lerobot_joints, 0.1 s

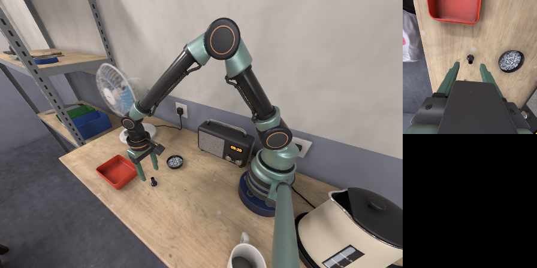R joints -27 31 102 46 28, 382 199 80, 1 0 -100, 0 -100 0, 50. Camera 27 387 521, 44 -67 -60, -84 -54 0
{"j1.pos": -27.5, "j2.pos": 31.2, "j3.pos": 102.4, "j4.pos": 46.1, "j5.pos": 27.6, "grip.pos": 63}

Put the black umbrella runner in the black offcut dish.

{"j1.pos": -27.3, "j2.pos": 34.2, "j3.pos": 102.7, "j4.pos": 42.8, "j5.pos": 27.4, "grip.pos": 63}
